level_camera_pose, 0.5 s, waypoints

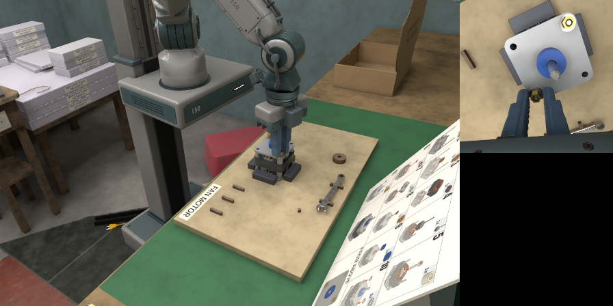R 90 443 676, 0 100 0, 79 0 61, 15. Camera 545, -3 55 83, 100 5 0
R522611419500600500579500561015

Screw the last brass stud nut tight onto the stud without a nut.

R522611419500600500478500598015
